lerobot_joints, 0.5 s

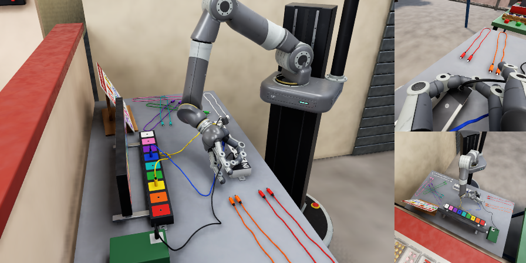R joints 41 52 5 116 32 76 -97, 458 -34 862, 13 86 -49, 99 -16 0, 0, tips 0 -10 157, 30 93 177, 0 7 159, -30 93 177. Torso joints 778. Base. Camera 1370 367 1535, -74 -47 -48, -53 85 -1
{"j1.pos": 41.5, "j2.pos": 51.8, "j3.pos": 4.8, "j4.pos": 115.8, "j5.pos": 32.1, "j6.pos": 75.9, "j7.pos": -96.9, "grip.pos": 0, "thumb_x.pos": 0.0, "thumb_y.pos": -9.9, "thumb_z.pos": 156.7, "index_x.pos": 30.3, "index_y.pos": 92.8, "index_z.pos": 177.0, "middle_x.pos": 0.0, "middle_y.pos": 6.7, "middle_z.pos": 158.7, "ring_x.pos": -30.3, "ring_y.pos": 92.8, "ring_z.pos": 177.2, "t1.pos": 778.2, "forward.pos": 0.0, "left.pos": 0.0, "turn_left.pos": 0.0}

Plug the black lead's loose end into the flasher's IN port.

{"j1.pos": 41.6, "j2.pos": 51.5, "j3.pos": 4.8, "j4.pos": 115.9, "j5.pos": 31.9, "j6.pos": 76.1, "j7.pos": -96.8, "grip.pos": 0, "thumb_x.pos": 0.0, "thumb_y.pos": 3.4, "thumb_z.pos": 148.7, "index_x.pos": 30.3, "index_y.pos": 93.8, "index_z.pos": 176.0, "middle_x.pos": 0.0, "middle_y.pos": -13.2, "middle_z.pos": 144.7, "ring_x.pos": -30.3, "ring_y.pos": 93.8, "ring_z.pos": 176.2, "t1.pos": 778.2, "forward.pos": -0.1, "left.pos": 0.0, "turn_left.pos": 0.0}
